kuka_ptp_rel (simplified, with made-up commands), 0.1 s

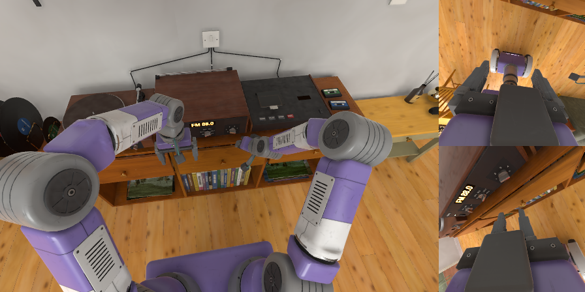R joints 16 37 5 119 -6 -12 12, 535 -187 895, 60 22 -77, -27 -85 -46, 30. L joints -27 27 -6 103 -19 59 32, 425 59 1043, 0 0 -100, 0 -100 0, 94. Torso joints 229. Camera 40 -11 1656, 55 -9 -83, -16 -99 0

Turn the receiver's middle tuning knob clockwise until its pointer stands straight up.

R: PTP_REL {A1 0.71, A2 2.70, A3 1.42, A4 0.91, A5 0.06, A6 -6.76, A7 1.05}
